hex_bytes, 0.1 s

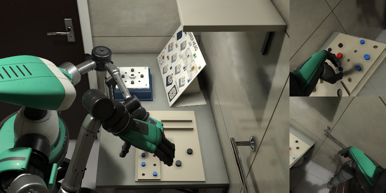R 8 669 491, 0 100 0, 100 0 1, 96, tips 15 -12 123, 21 106 124, 4 106 125, -13 107 122, -28 104 102. L 48 1112 868, 2 100 -1, -94 2 33, 24, tips 15 -27 124, 24 -67 125, 7 -66 125, -10 -40 66, -21 -39 59. Base. Camera 1154, 1 69 72, 100 -1 0

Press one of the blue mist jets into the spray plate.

8008008008008008000008008008008008008008008008008008008008008008008017FC817800800800BE6800800800800800800800800800800800800800800800800800800
